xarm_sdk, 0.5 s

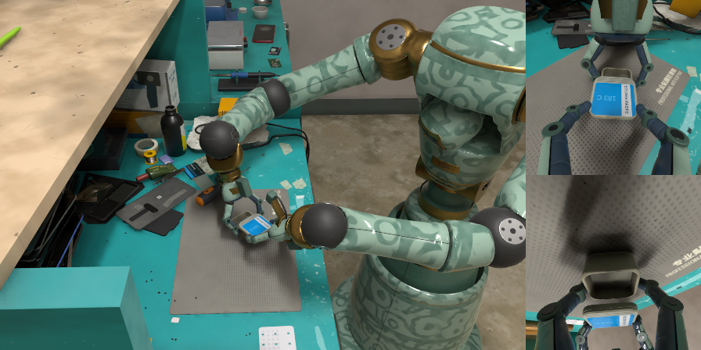R 457 -199 780, 0 39 -92, -100 9 3, 40, tips 0 -27 96, 0 24 96. L 466 -155 804, -7 -77 -63, -100 9 0, 43, tips 0 27 96, 0 -26 97. Camera 875 229 1377, -57 -53 -63, -69 73 0
right.set_servo_cartesian([457.5, -198.7, 780.3, 177.9, 23.0, -95.8])
right.set_gripper_position(404)
right.move_thumb(0.0, -26.7, 95.7)
right.move_index(0.0, 23.8, 96.2)
left.set_servo_cartesian([466.3, -154.9, 804.5, -179.7, -50.7, -95.3])
left.set_gripper_position(434)
left.move_thumb(0.0, 27.2, 96.1)
left.move_index(0.0, -26.2, 96.6)

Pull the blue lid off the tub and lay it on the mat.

right.set_servo_cartesian([457.0, -199.0, 778.6, 177.7, 22.9, -95.9])
right.set_gripper_position(253)
right.move_thumb(0.0, 1.8, 85.9)
right.move_index(0.0, -15.3, 74.4)
left.set_servo_cartesian([484.9, -117.5, 773.1, -180.2, -46.8, -94.8])
left.set_gripper_position(287)
left.move_thumb(0.0, -1.7, 85.5)
left.move_index(0.0, 14.0, 75.8)
